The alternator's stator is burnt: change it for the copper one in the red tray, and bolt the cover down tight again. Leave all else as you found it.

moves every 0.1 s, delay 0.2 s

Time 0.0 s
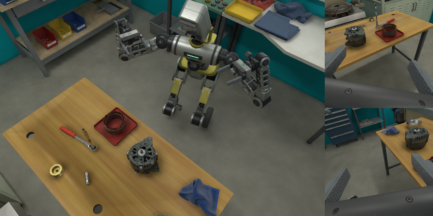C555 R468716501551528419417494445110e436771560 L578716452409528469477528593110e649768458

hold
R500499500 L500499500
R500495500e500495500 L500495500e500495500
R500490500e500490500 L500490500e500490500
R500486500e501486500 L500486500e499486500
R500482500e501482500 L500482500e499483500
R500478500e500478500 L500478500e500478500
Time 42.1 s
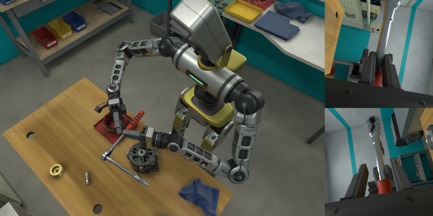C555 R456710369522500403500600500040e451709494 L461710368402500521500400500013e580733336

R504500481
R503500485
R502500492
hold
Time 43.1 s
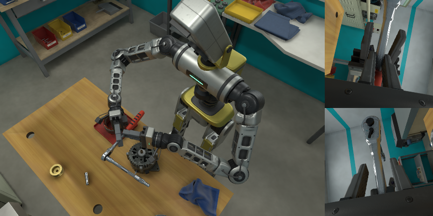C555 R459710355522500403500600500040e446709481 L461710368402500521500400500013e580733336

hold
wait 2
L500500500500500500521
hold
hold
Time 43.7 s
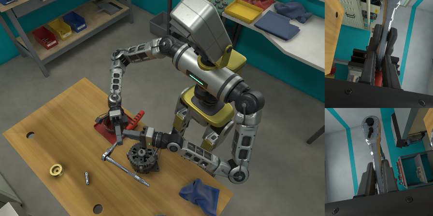C555 R459710355522500403500600500013e446709481 L461710368402500521500400500013e580733336

hold
hold
hold
hold
hold
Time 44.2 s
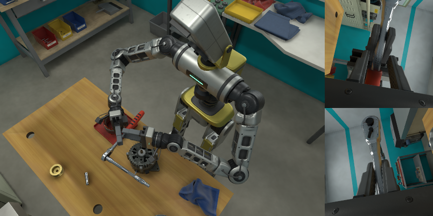C555 R459710355522501403499600501013e446709481 L461710368402500521500400500034e580733336

hold
R500497500
hold
R501497500
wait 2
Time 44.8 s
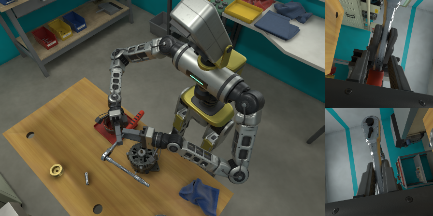C555 R459710355522501403500600501013e446708481 L461710368402500521500400500034e580733336

L509500499
L520499496e520502501
L531496493497502500500e530497495
L535492493494506499500e534485484
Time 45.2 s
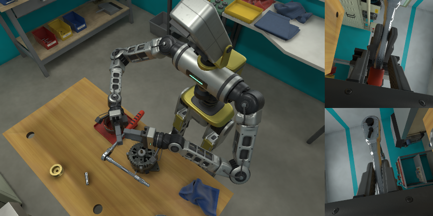C555 R459710355522501403500600501013e446708481 L463710367402500521500400500034e581733335

L528486495491510499500
R500499501 L517483496489512499500
R499498503499498502500 L508484497489510499500
R499496505498496505500 L504486498490509499500
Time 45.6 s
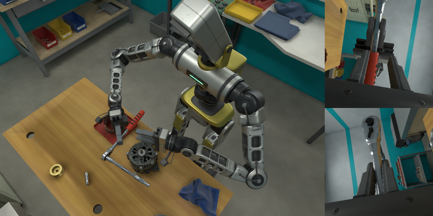C555 R459710355522501403499600501013e446708481 L476705365405504531500401510034e594726328

R498495508497494508500 L503488500491509498500
R497494511497492511500 L503489498491508498500
R496492513496491512500 L503489499491508499500
R496492513496491513500 L502489500491509499500e497471491
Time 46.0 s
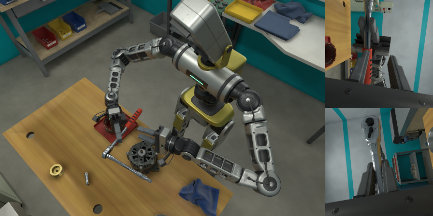C555 R458709358530501405490599498013e447709483 L478700364410511542500403525034e594704315

R497493513496490513500 L501490501492509499500e494485496
R496493513496490514500 L501491503492509499500e492496499
R496493513496490513500 L501492504491509499500e492499499
R496493514496491513500 L501493504491509499500e491499499
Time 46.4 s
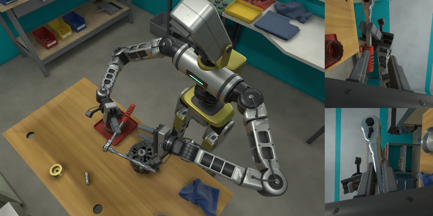C555 R457706364544505410470595490013e447708484 L479695363416519551502407537034e593692311

R496494514496491513500 L500493503491508499500e489497499
R496495513497490514500 L500493504491508499500
R496494513497490514500 L499494504491508499500
R496494514496490513500 L498495504492509498500
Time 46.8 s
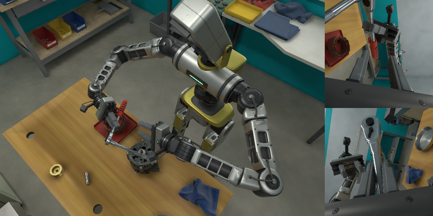C555 R455704370554510416455587481013e446706485 L479693365423526558506412548034e589691310

R495494514496490513500 L498496504492509498500
R495494514496490513500 L498496505491508499500
R495494514496490513500 L499496505491508499500
R495495514496490513500 L499497505491508499500
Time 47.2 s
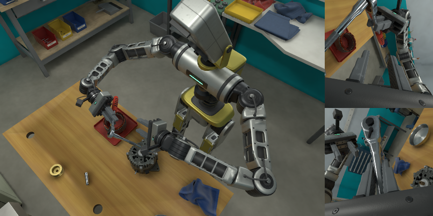C555 R453702376565521426440573468013e444703483 L478690367433537564511420559034e582689310

R495495513497490513500 L497497505491508499500
R495495513497491513500 L497498506491508499500
R496495513496490513500 L497497506491508499500
R496496513496490513500 L497497505492508499500
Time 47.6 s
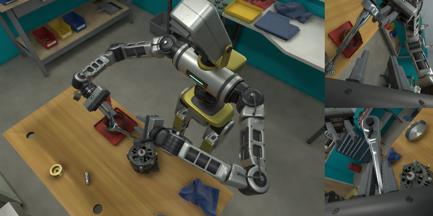C555 R450700382570532436432558454013e442700481 L477689369441547566518428567034e575685310

R496496512496490513500 L497497505492509499500
R496497511497490513500 L497498506491509499500
R498498510497490513500 L497498506491508499500
R499500508496490514500 L496499506491508499500
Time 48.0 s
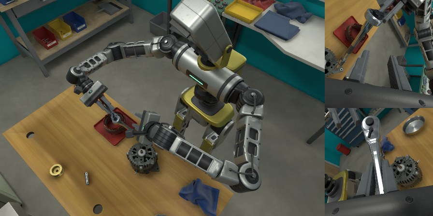C555 R448699388571544445430540441013e441697480 L476688371451556566526437573034e568681311

R501501506496490514500 L495500506491508499500
R503503504496490513500 L494500506491508498500
R505506501496490512500 L494500506491508498500
R507508498497490512500 L493501507492508499500
